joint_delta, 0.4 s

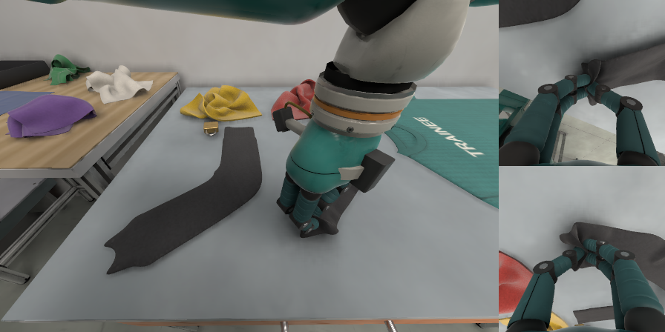R joints 71 51 -67 74 82 -80 -136, 541 -262 194, 0 1 -100, -99 14 0, 0, tips 0 -4 145, 12 10 147, -12 11 147. L joints 82 15 -81 99 -106 85 36, 309 -89 193, -1 -1 -100, 44 -90 0, 0, tips 0 16 144, 12 4 143, -12 3 145. Torso joints 485. Base. Head -3 43. Camera 191 -4 403, 73 -4 -68, -5 -100 0

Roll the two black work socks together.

R518504508520507475514500t500526483i500478489m500477488 L516524519533524522513500t500478489i500512493m500517490 B500500500
